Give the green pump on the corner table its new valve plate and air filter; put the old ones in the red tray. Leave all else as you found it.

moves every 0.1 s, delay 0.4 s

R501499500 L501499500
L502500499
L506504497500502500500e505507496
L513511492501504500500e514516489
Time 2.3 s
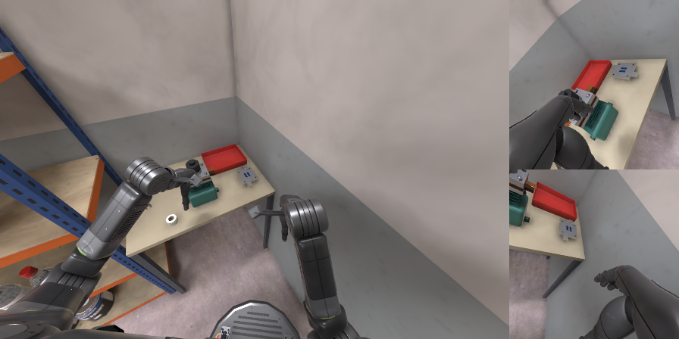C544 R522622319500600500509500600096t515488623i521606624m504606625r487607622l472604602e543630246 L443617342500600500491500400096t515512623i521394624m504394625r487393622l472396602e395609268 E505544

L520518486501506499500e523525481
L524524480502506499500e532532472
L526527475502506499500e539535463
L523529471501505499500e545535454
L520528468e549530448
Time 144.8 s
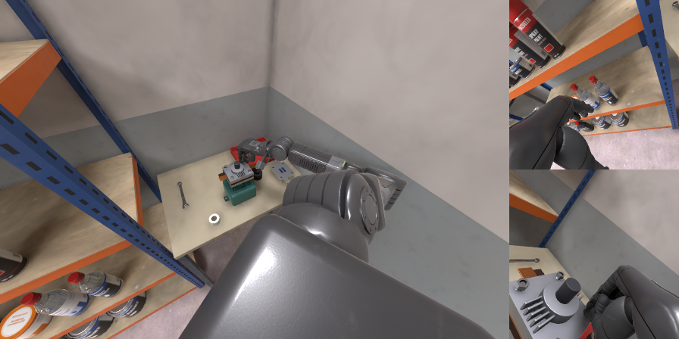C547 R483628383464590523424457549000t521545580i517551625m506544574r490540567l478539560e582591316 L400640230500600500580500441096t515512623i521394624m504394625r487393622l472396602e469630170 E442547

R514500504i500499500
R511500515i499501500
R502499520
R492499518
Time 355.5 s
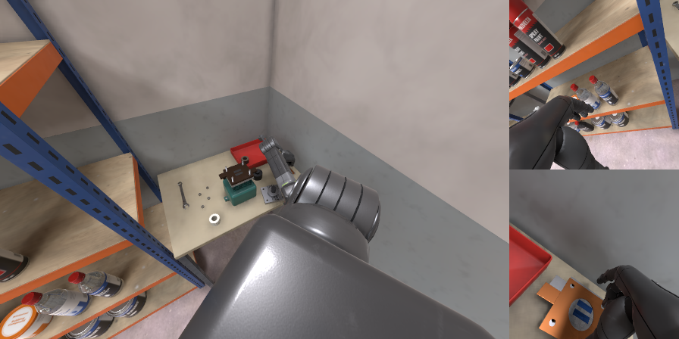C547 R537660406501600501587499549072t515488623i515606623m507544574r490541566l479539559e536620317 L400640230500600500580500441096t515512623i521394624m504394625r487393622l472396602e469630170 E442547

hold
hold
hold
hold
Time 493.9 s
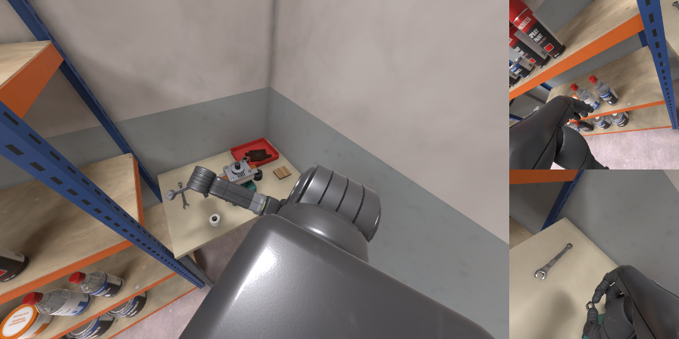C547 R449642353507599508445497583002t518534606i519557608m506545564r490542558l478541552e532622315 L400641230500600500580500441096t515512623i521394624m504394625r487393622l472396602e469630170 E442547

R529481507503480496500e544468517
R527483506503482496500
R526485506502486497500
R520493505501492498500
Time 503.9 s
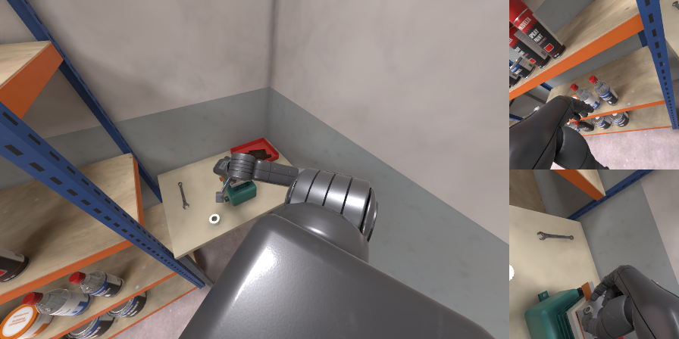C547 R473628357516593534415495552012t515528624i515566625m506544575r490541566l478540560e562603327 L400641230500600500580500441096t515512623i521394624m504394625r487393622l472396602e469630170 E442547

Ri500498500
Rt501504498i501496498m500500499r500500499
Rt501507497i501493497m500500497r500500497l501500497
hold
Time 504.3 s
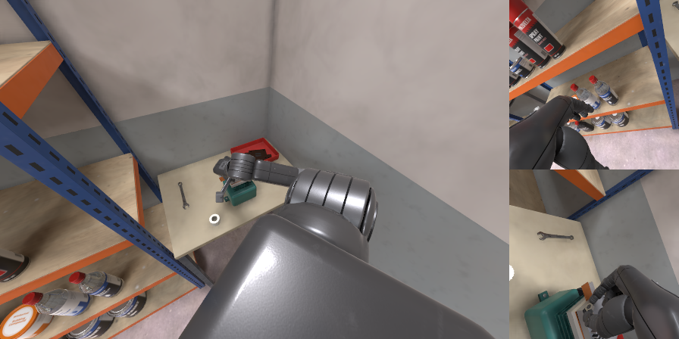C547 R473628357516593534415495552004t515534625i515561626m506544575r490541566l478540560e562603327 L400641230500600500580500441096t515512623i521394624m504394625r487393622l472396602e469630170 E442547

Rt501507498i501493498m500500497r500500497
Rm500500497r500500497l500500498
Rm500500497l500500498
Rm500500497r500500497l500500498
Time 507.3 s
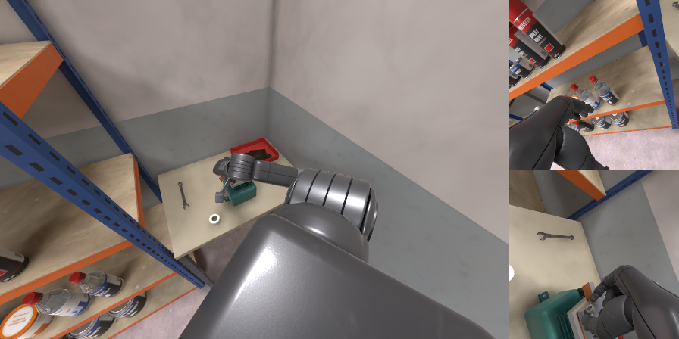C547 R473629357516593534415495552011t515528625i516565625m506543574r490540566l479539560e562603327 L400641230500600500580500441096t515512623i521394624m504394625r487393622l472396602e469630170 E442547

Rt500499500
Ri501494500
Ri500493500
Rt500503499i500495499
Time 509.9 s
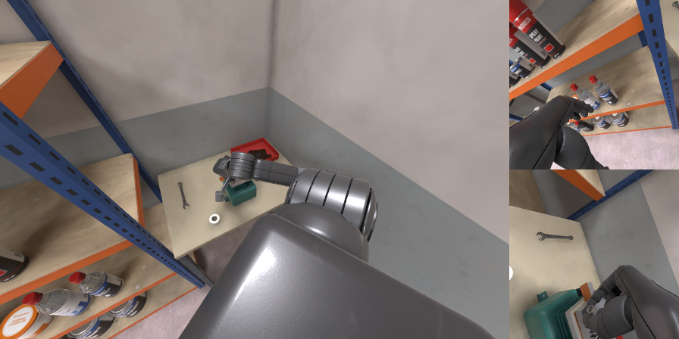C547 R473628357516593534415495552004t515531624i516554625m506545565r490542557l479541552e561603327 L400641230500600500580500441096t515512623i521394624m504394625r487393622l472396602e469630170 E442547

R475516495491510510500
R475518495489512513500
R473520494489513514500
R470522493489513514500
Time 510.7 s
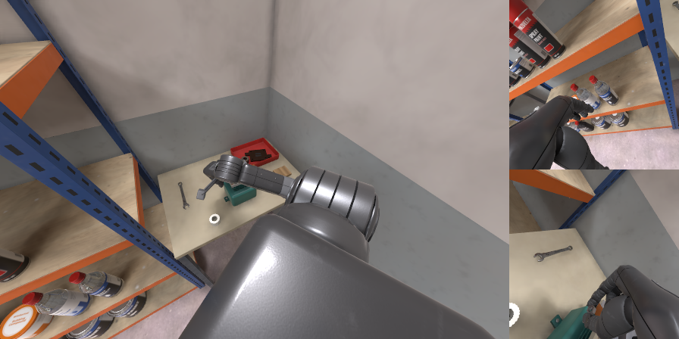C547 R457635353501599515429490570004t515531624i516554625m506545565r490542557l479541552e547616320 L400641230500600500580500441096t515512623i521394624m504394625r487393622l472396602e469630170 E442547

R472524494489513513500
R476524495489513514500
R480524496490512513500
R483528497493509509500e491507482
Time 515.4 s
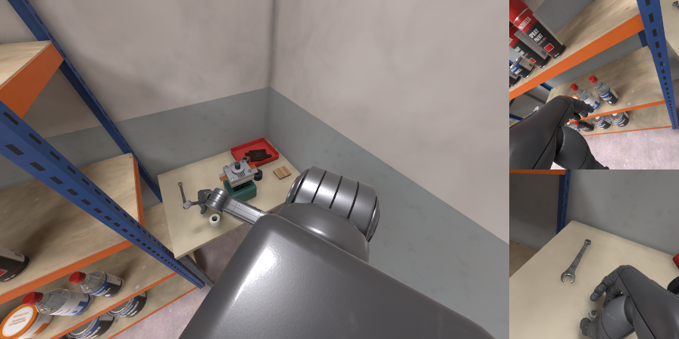C547 R436672349467594490460496592019t515521624i515567625m507543570r490539563l478539558e533628298 L400641231500600500580500441096t515512623i521394624m504394625r487393622l472396602e469630170 E442547

Rm500501502r500501501
R499499500
Rt500501500
hold
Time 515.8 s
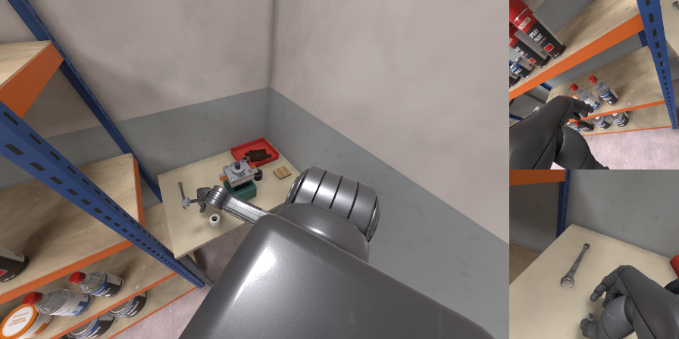C547 R436667349467594490460495592016t515524624i515566625m507543572r490540565l478539560e534628298 L400641231500600500580500441096t515512623i521394624m504394625r487393622l472396602e469630170 E442547

Rt500499501i499503501
Rt500490502i499513502
Rt500476502i499526501
Rt500468499i500529499
Rt500471497i501526497
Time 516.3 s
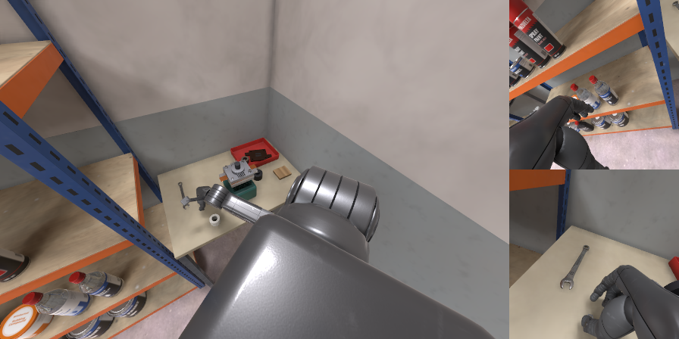C547 R436666349467594490460495592014t515526624i515567626m507543574r490540566l478539560e534628298 L400641231500600500580500441096t515512623i521394624m504394625r487393622l472396602e469630170 E442547

hold
hold
hold
hold
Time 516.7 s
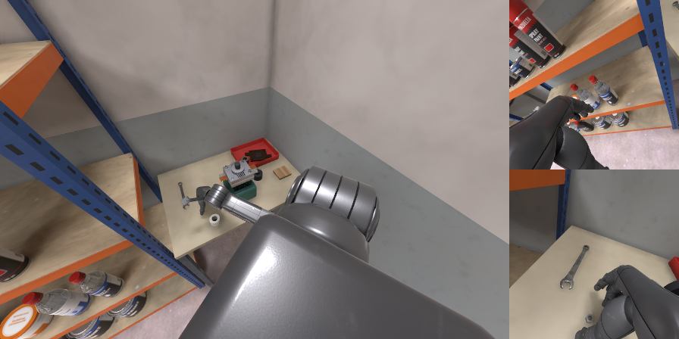C547 R436666349467594490460495592060t515496625i515599626m507544574r490540566l478539560e534628298 L400641231500600500580500441096t515512623i521394624m504394625r487393622l472396602e469630170 E442547

R499500500500500499500i500499500
R499501500501500496500t500505501i500494501
R500502500503500492500t500511501i500489500
R500504500504500487500t500513501i500492500
R501506501505500483500t500511498i500495498
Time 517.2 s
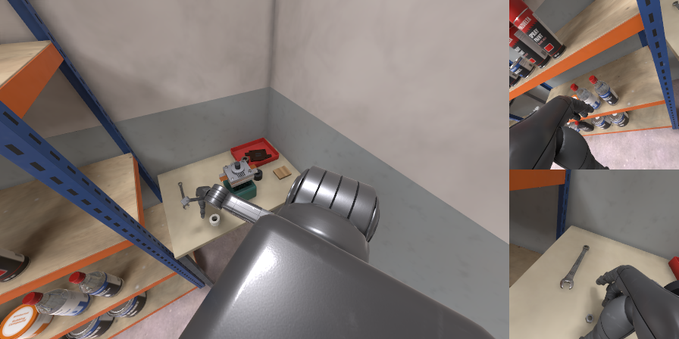C547 R436666349467594490460495592070t515488623i515603625m507544574r490540566l478539560e533628299 L400641231500600500580500441096t515512623i521394624m504394625r487393622l472396602e469630170 E442547

R500506501505500482500t500510493i500493490
R500506501505501482500t500512485i500489484
R500507501503501487500t501511485i501489484
R501509500502500492500t501511488i501490490
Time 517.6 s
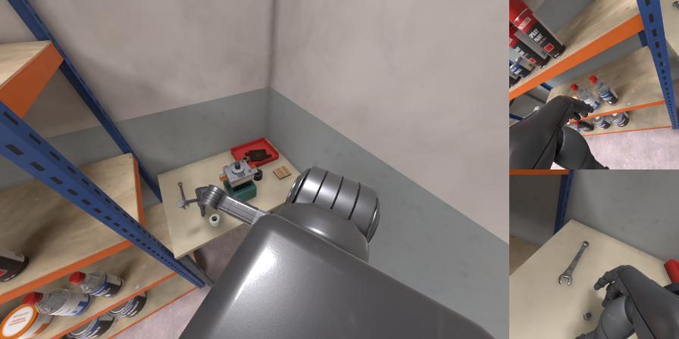C547 R437668350482598495459497591051t515502624i515590626m507544574r490540566l478539560e529628300 L400641231500600500580500441096t515512623i521394624m504394625r487393622l472396602e469630170 E442547

R501507501t501512495i501490497
R500503500t501508498i501493499
Rt501503500i501495500
Ri500496500
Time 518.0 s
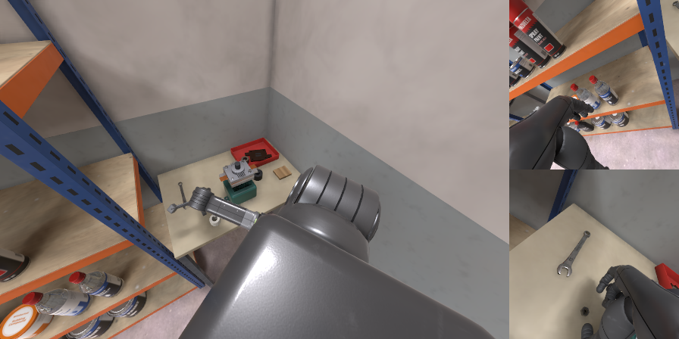C547 R438671350500600500460500592027t516518607i516575608m507544574r490540566l478539560e523628301 L400641231500600500580500441096t515512623i521394624m504394625r487393622l472396602e470630170 E442547

Ri500497500
Rt500502500
Rt500504500
Rt500502499i501497499r500500499l501500499
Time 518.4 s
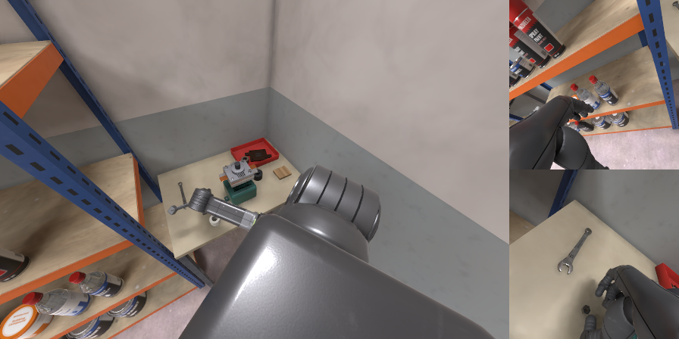C547 R438672350500600500460500591018t517523607i517568608m507544574r490540566l478539560e522628301 L400641231500600500580500441096t515512623i521394624m504394625r487393622l472396602e469630170 E442547

Rt500502500i500499500r499500500l501500500
Rt500501499i500499499
Rt500501500i499502500r500500501
Rt500501500i500501500
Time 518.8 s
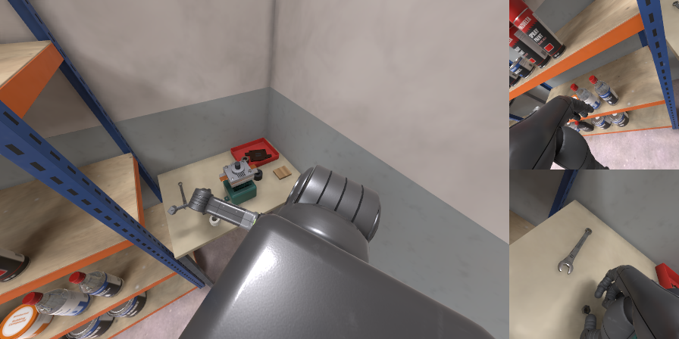C547 R438672350500600500460500591014t517526606i518565607m507544574r490540566l479539559e522628301 L400641231500600500580500441096t515512623i521394624m504394625r487393622l472396602e469630170 E442547

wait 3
R499503499500495500500
R498506499500490500500
R499508499500487500500
R498507499500488500500
R499507500
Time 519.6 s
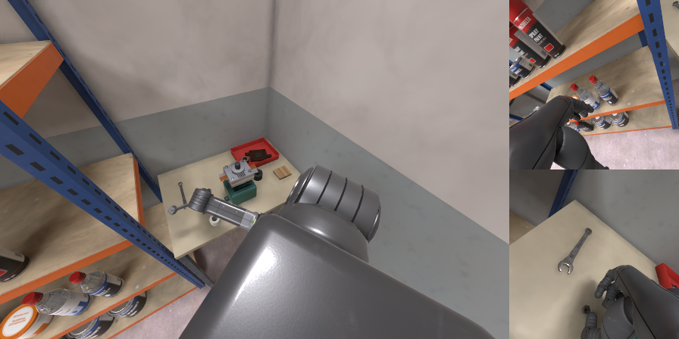C547 R438672350500600500458500591013t517527606i517566607m507544574r490540566l479539560e523628301 L400641231500600500580500441096t515512623i521394624m504394625r487393622l472396602e469630170 E442547

R499507500
hold
hold
R499500500
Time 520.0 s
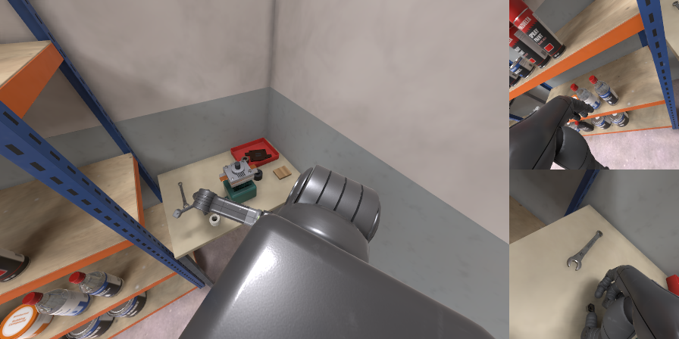C547 R438676350500600500445500583013t517527606i517566607m507544574r490540566l479539560e526627304 L400641230500600500580500441096t515512623i521394624m504394625r487393622l472396602e469630170 E442547

hold
hold
hold
hold
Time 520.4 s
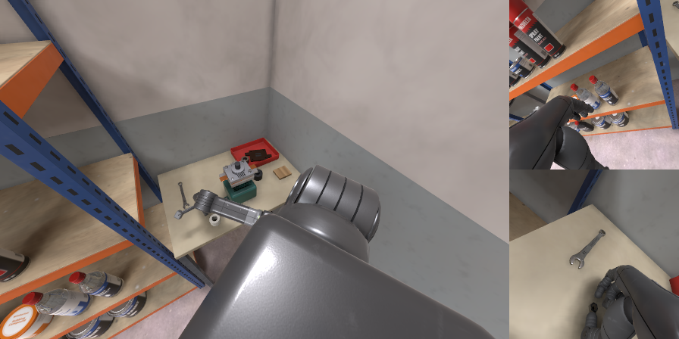C547 R438677350500600500445500584013t517527606i517566607m507544574r490540566l479539560e526627304 L400641231500600500580500441096t515512623i521394624m504394625r487393622l472396602e469630170 E442547

R500500500t500505500i500496500
hold
Ri500495500
Ri500495500
Rt500501500
Rt500501500i500495500
Rt500503500i500495500
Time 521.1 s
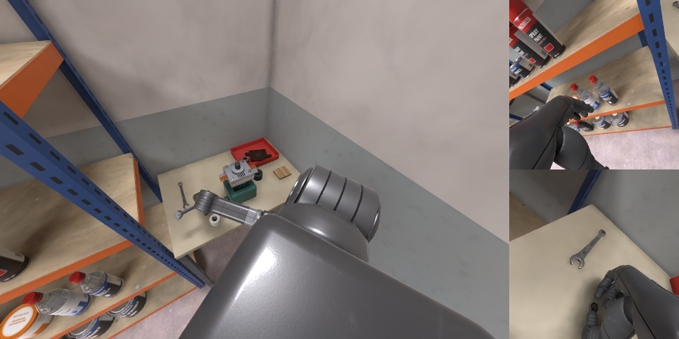C547 R438677350500600500445500584007t517532607i518563607m507544574r490540566l479539560e526627304 L400641231500600500580500441096t515512623i521394624m504394625r487393622l472396602e469630170 E442547

R499500500t500501500i500499500
Rt501501499i501499499r500500499l500500499
R499501500t501503498i501497498m500500497r500500497l500500497
Rl501500497
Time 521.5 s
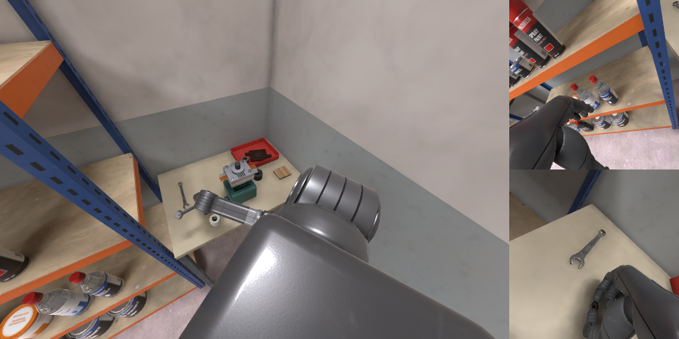C547 R438677350500600500445500584003t517533607i518558608m507544574r490540566l479539560e526627304 L400641231500600500580500441096t515512623i521394624m504394625r487393622l472396602e469630170 E442547

Rt500504498i500496498m500500497r500500497
R500501499m500500497r500500497l501501497
Rm500500497
Rm500500497r500500497
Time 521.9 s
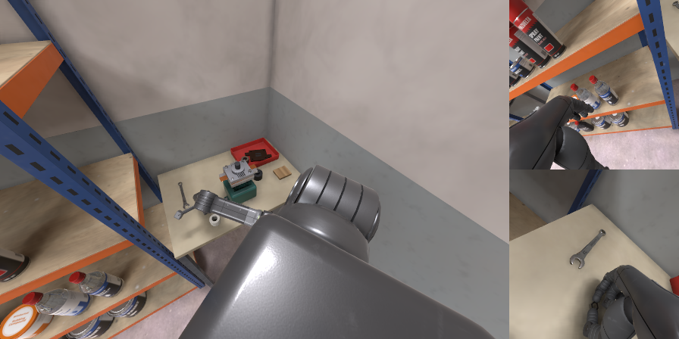C547 R438677350500600500445500584002t518534606i519558608m507544572r490540564l479539558e526627304 L400641231500600500580500441096t515512623i521394624m504394625r487393622l472396602e469630170 E442547

Rt500503499m500500497r500500497l500501498
hold
Rm500500497r500501498
hold
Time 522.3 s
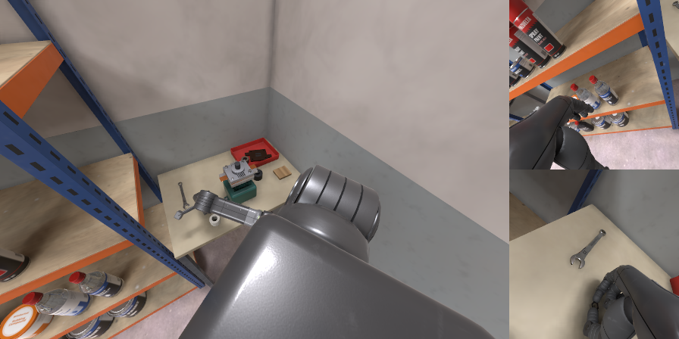C547 R438677350500600500445500584002t518534606i518558608m507544569r490540561l479540555e526627304 L400641231500600500580500441096t515512623i521394624m504394625r487393622l472396602e469630170 E442547

hold
R499497500500499500500m500501499r499501499l500501499
R500494500
R500489501500499500500
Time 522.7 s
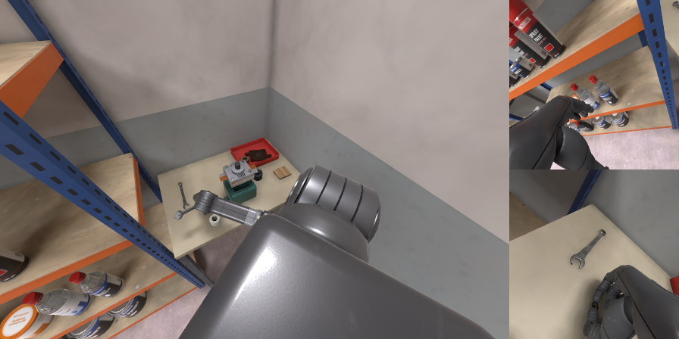C547 R438677350500600500445500584002t518534606i518558608m507544565r491541558l479541553e526627304 L400641231500600500580500441096t515512623i521394624m504394625r487393622l472396602e469630170 E442547

R500488501
R499491500
hold
hold
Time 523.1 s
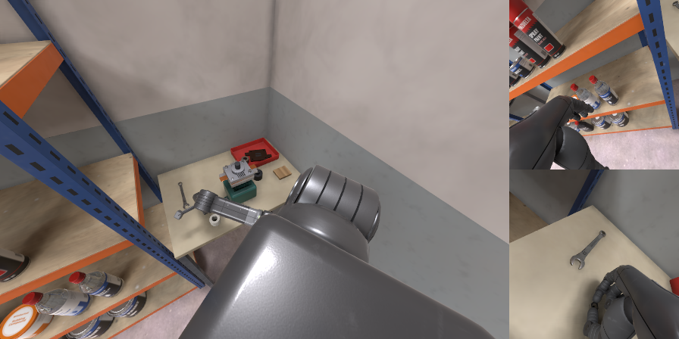C547 R438675350500600500444500583003t518534606i518558608m507545564r490542558l479542552e526627304 L400641230500600500580500441096t515512623i521394624m504394625r487393622l472396602e469630170 E442547

R499499500
hold
R498494499
R495484498
R489472495
R485462493
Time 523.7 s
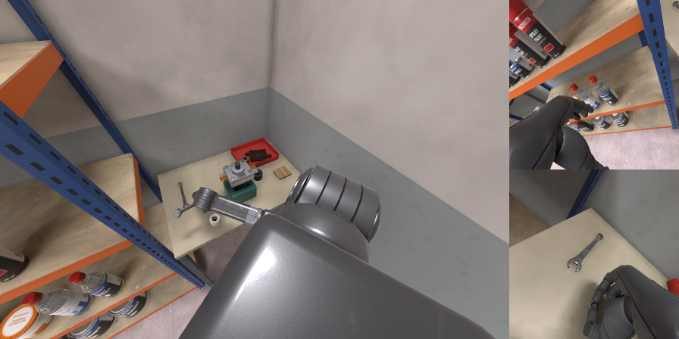C547 R438673350500600500444500583003t518534606i518558608m507545564r490542557l479542552e526627304 L400641231500600500580500441096t515512623i521394624m504394625r487393622l472396602e469630170 E442547

R490457493500499500500
R502456498500497499500
R517458503501493498500
R528463508502487498500
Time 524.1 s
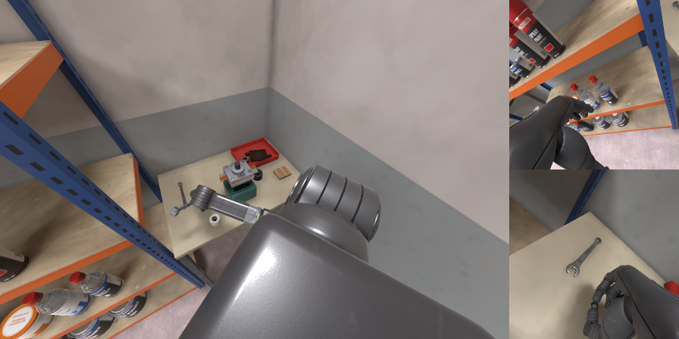C547 R435666348500600500444500583003t518534606i518558608m507545564r490542557l479542552e523627305 L400641230500600500580500441096t515512623i521394624m504394625r487393622l472396602e469630170 E442547

R535468510502484498500
R539472512502484498500e543483526
R540474513502486497500
R541474513502486497500
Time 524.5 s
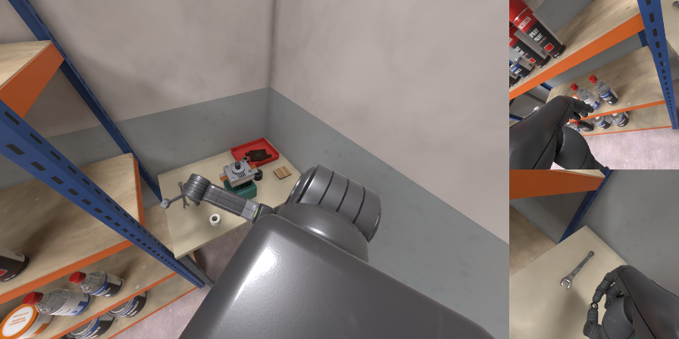C547 R437650348501600501439500579003t518534606i518558608m507545564r490542557l479542552e526625310 L400641231500600500580500441096t515512623i521394624m504394625r487393622l472396602e470630170 E442547

R541475513502486498500
R540475512503485498500
R539476512503486497500
R538477512502487497500
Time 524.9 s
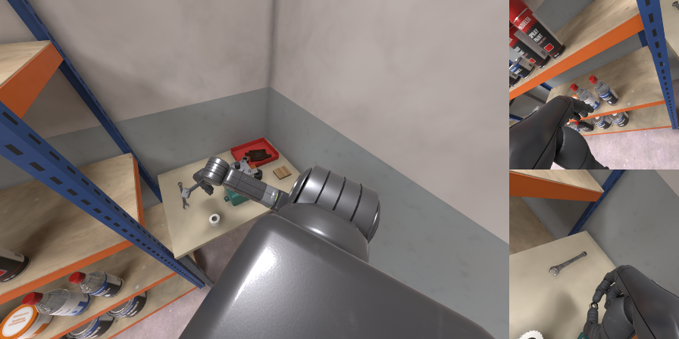C547 R454638353504600505423499564003t518534606i518558608m507545564r490542557l479542552e543618319 L400640230500600500580500441096t515512623i521394624m504394625r487393622l472396602e469630170 E442547

R531485510501490498500
R519496506
R508504502
hold
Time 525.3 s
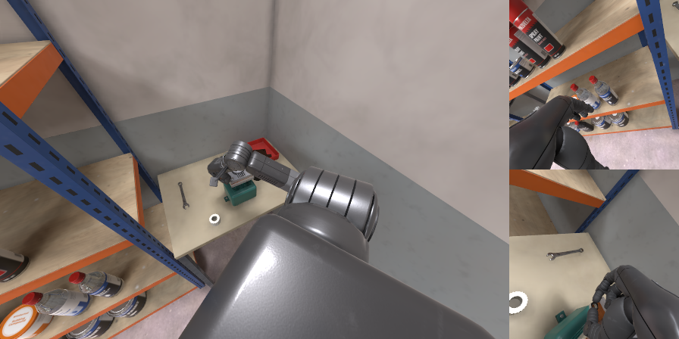C547 R468629358505599510413499550003t518534606i518558608m507545564r490542557l479542552e559607324 L400640230500600500580500441096t515512623i521394624m504394625r487393622l472396602e469630170 E442547

hold
hold
hold
hold
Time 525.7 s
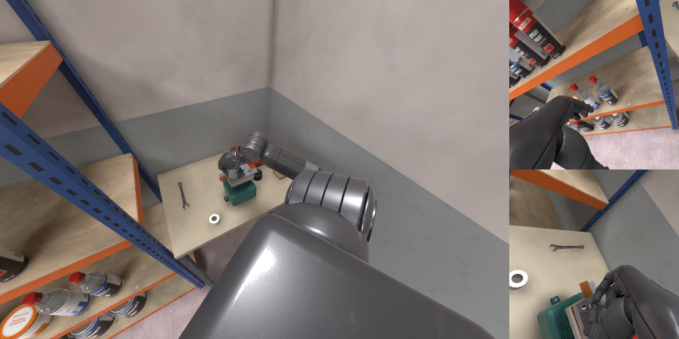C547 R475628360505599510410500543003t518534606i518558608m507545564r490542557l479542552e565605322 L400640230500600500580500441096t515512623i521394624m504394625r487393622l472396602e469630170 E442547

hold
R497500499
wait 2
R499499500
hold
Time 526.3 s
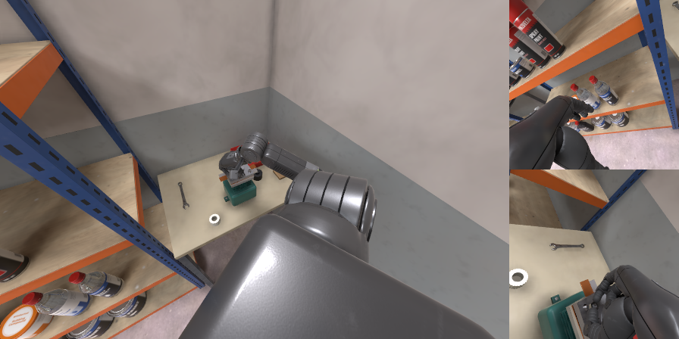C547 R475628360505599510410500544003t518534606i518558608m507545564r490542557l479542552e565605322 L400640230500600500580500441096t515512623i521394624m504394625r487393622l472396602e469630170 E442547

hold
R499501499
R499503499
R499504499
R499503499
R498503499
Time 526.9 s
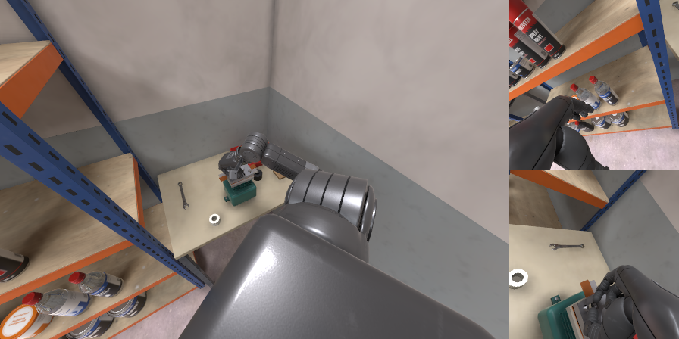C547 R475628360505599510410500544003t518534606i518558608m507545564r490542557l479542552e564605322 L400640230500600500580500441096t515512623i521394624m504394625r487393622l472396602e469630170 E442547

R498503499
R498503500
R499502500
hold
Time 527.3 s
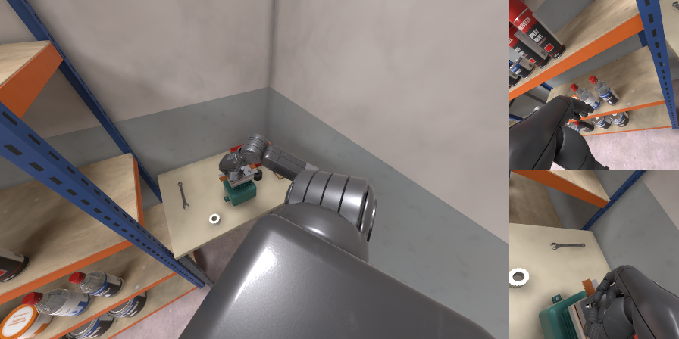C547 R475630360505599510410500544003t518534606i518558608m507545564r490542557l479542552e565605322 L400640230500600500580500441096t515512623i521394624m504394625r487393622l472396602e469630170 E442547

hold
hold
R499500500
hold
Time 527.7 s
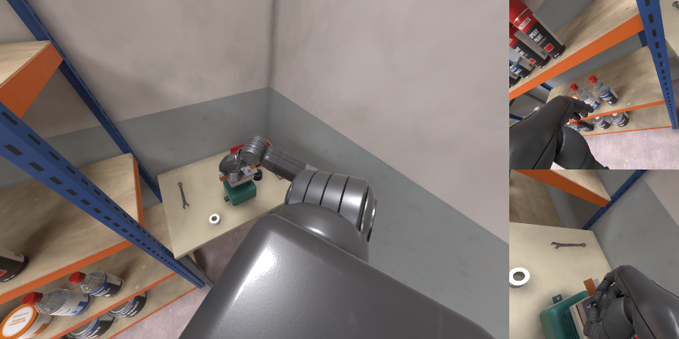C547 R475631360505599510410500544003t518534606i518558608m507545564r490542557l479542552e565606321 L400640230500600500580500441096t515512623i521394624m504394625r487393622l472396602e469630170 E442547

hold
Rt500501500i501497499
Rt500500501i500499500
Rt500499500i500501500
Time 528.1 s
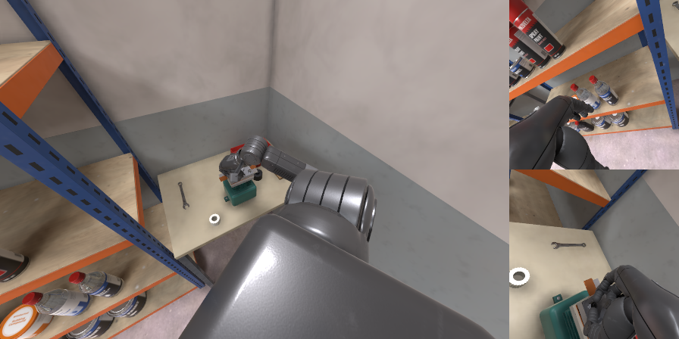C547 R475631360505599510410500544003t518534606i518558608m507545564r490542557l479542552e565606321 L400640230500600500580500441096t515512623i521394624m504394625r487393622l472396602e469630170 E442547

Rt500498500i499502500
Rt500497501i500503500
R498500499t500496500i500503500
Rt500496500i499506500m500499504r500500502l500499502
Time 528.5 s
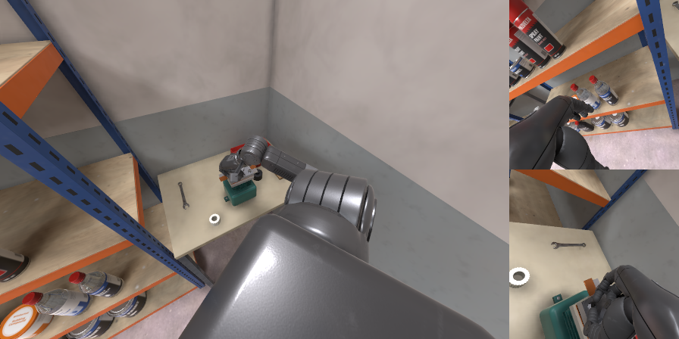C547 R475631360505599510410500544004t518533606i518559608m507545564r490542557l479542552e565606321 L400640230500600500580500441096t515512623i521394624m504394625r487393622l472396602e469630170 E442547

Rm500499507r500500504
Rm500499507r500499503l501497504
Rm499500506r500500502l501498503
Rr500500502l501499503
Rr500500502l500500502
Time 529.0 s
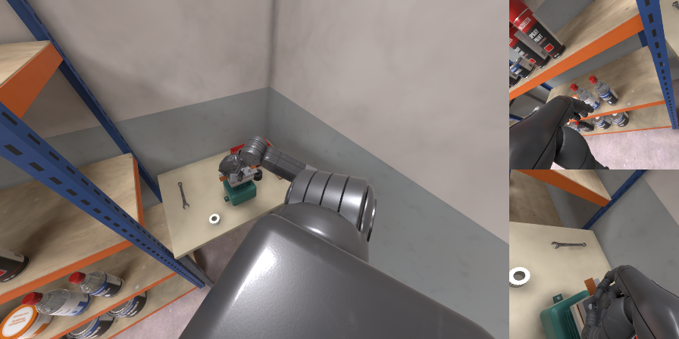C547 R475631360505599510410500544011t518529606i518564608m507544567r490541559l478541553e565606321 L400640230500600500580500441096t515512623i521394624m504394625r487393622l472396602e469630170 E442547

Rm500500501r500500502l500500502
Rm500500501r500500502l500500502
Rr500500502
R499498500
R499491500r500499501l500500501
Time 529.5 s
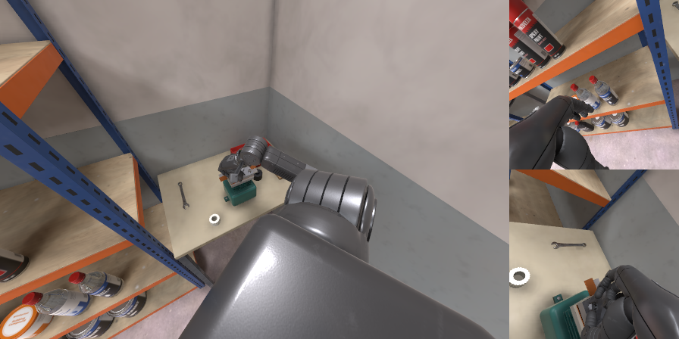C547 R475631360505599510410500544012t518528606i517566608m506543574r490541564l479539558e565606321 L400640230500600500580500441096t515512623i521394624m504394625r487393622l472396602e469630170 E442547

R499482500r500499501
R498473500
R498470499
R498472500
R499480499
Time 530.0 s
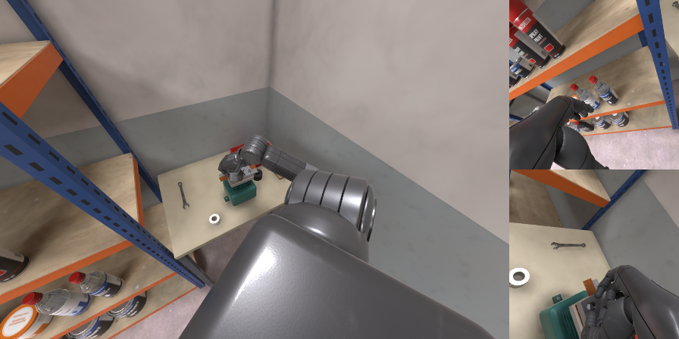C547 R475627360505599511410500544012t518528606i517566608m506543574r490540566l478539560e565605322 L400640230500600500580500441096t515512623i521394624m504394625r487393622l472396602e469630170 E442547

R499489500
hold
hold
R498499500
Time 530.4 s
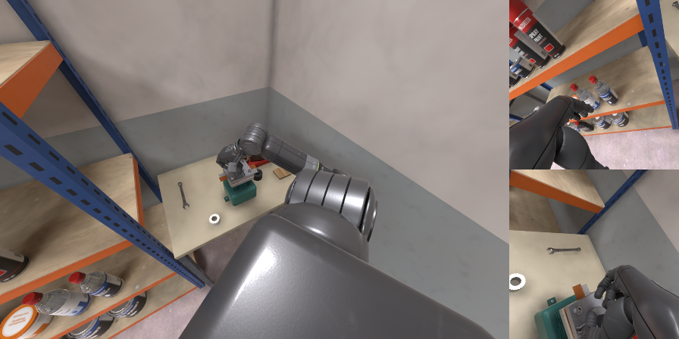C547 R475618360505599511410500544012t518528606i517566608m506543574r490540566l478539560e563602327 L400640230500600500580500441096t515512623i521394624m504394625r487393622l472396602e469630170 E442547

hold
hold
Rt504502501i500503501m500500501
Rt525514502i498519508m500500514r500499505l501500501
Rt542532495i500548507m498529546r498509535l500500514
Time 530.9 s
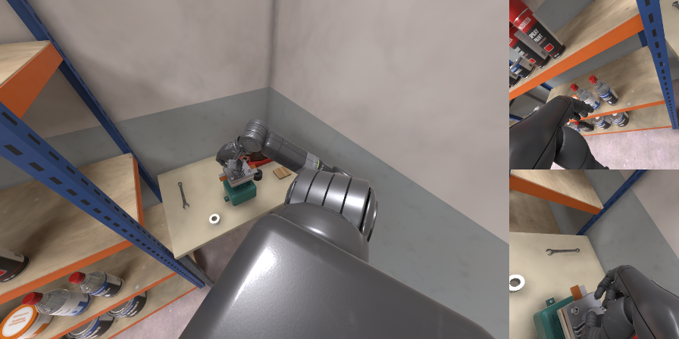C547 R475617360505599510410500544012t518528606i517566608m506543574r490540566l478539560e563601328 L400640230500600500580500441096t515512623i521394624m504394625r487393622l472396602e469630170 E442547

Rt543549482i505562496m497582545r494551554l492523541
Rt523556470i507556481m499602516r493595532l481564537
Rt499547470i508527485m501578486r493595497l481582510
Rt489530479i506509492m501533482r498558477l487562486
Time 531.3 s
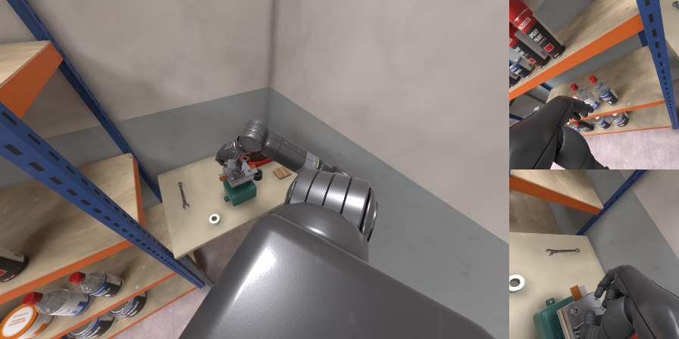C547 R475617360505599510410500544011t541540609i515587617m506545593r490538576l479538563e563601328 L400640230500600500580500441096t515512623i521394624m504394625r487393622l472396602e469630170 E442547

Rt490512491i503497503m500507494l497525484
Rt497494505i495477518m499479513r501496503l500504495
Rt494477514i491445527m499431515r503455521l503479513
Rt484463514i492423520m501404482r506411504l511440509
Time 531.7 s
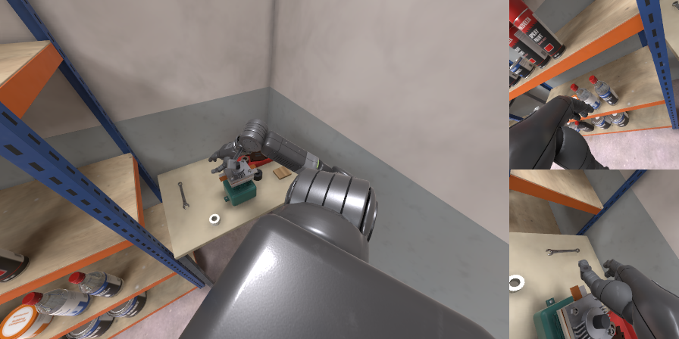C547 R475617360505599510410500544028t562600576i524639601m504646609r482639603l459616593e563601328 L400640230500600500580500441096t515512623i521394624m504394625r487393622l472396602e469630170 E442547

Rt471456503i497433506m503423454r507410466l517423480
Rt472464495i501460497m502464454r505444450l514443458
Rt479476494i501486497l509478464
Rt491490496i501496499l503497486
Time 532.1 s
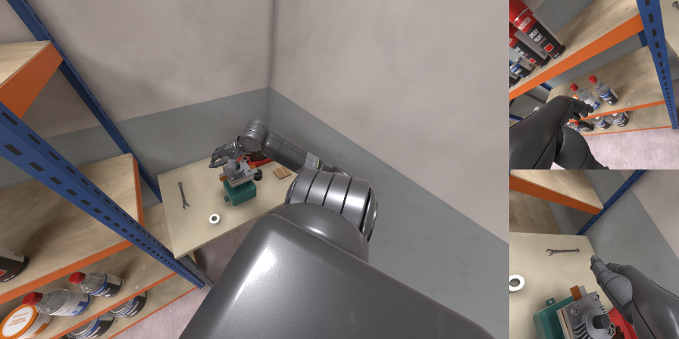C547 R475617360505599510410500544000t552583587i516589628m504579622r485596620l464595603e563601328 L400640230500600500580500441096t515512623i521394624m504394625r487393622l472396602e469630170 E442547

Rt495497497i501496499m500500497r500500494l501500495
R499497499500501500500t498498498i500498500l500501496
R501493499501502501500i500498499
R501493498502506502500t499499499
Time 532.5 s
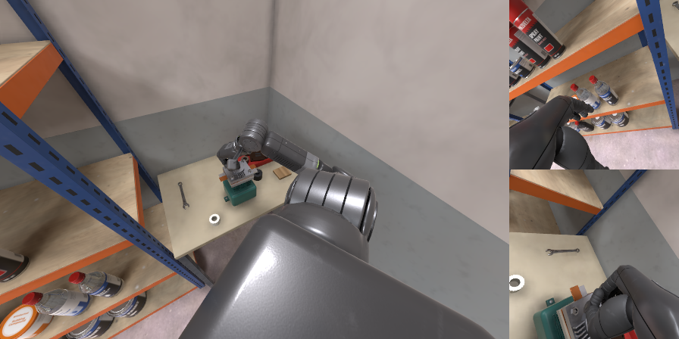C547 R475617360505599510410500544000t524547583i517551626m506544577r490540571l478538564e563601328 L400640230500600500580500441096t515512623i521394624m504394625r487393622l472396602e469630170 E442547

R502497498503512503500
R501502498504517504500
R501504498505519505500i500502501
R501504498505520506500
